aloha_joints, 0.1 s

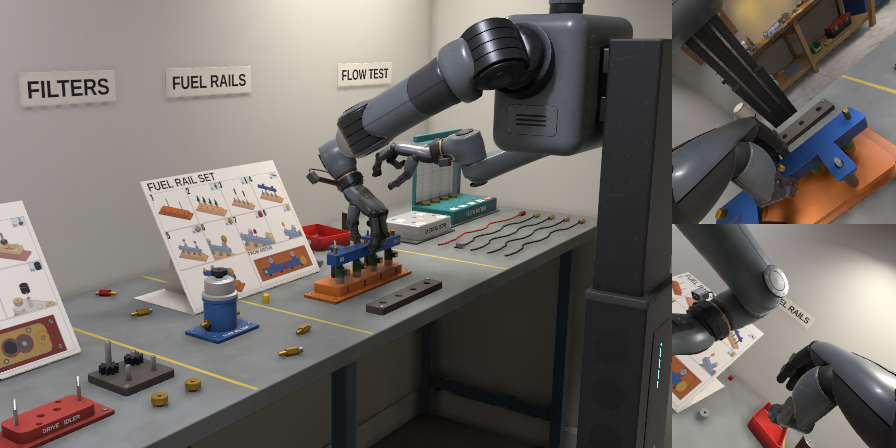R joints 11 64 -52 118 -42 -39 101, 551 -160 226, 61 13 -79, 77 17 62, 30, tips 17 23 124, 26 71 125, 6 70 125, -13 40 67. L joints 60 16 -67 64 91 -102 -124, 489 15 99, 2 1 -100, 100 -3 2, 22, tips 17 -28 123, 25 -67 124, 6 -66 124, -14 -43 56. Torso joints 828. Base. Camera -552 1517 544, 59 -78 -21, -80 -60 0
[1.042, 0.273, -1.165, 1.118, 1.585, -1.782, -2.161, 0.23, 0.017, -0.028, 0.123, 0.025, -0.067, 0.124, 0.006, -0.066, 0.124, -0.014, -0.043, 0.056, 0.198, 1.124, -0.899, 2.055, -0.728, -0.676, 1.762, 0.32, 0.017, 0.023, 0.124, 0.026, 0.071, 0.125, 0.006, 0.070, 0.125, -0.013, 0.040, 0.067, 0.828, 0.000, 0.000, 0.000]

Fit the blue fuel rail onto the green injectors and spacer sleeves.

[1.042, 0.272, -1.165, 1.117, 1.585, -1.783, -2.162, 0.08, 0.019, -0.046, 0.118, 0.025, -0.058, 0.122, 0.006, -0.056, 0.119, -0.013, -0.042, 0.057, 0.197, 1.124, -0.899, 2.054, -0.728, -0.675, 1.763, 0.32, 0.017, 0.024, 0.124, 0.026, 0.071, 0.125, 0.006, 0.070, 0.125, -0.013, 0.040, 0.067, 0.828, 0.000, 0.000, 0.000]
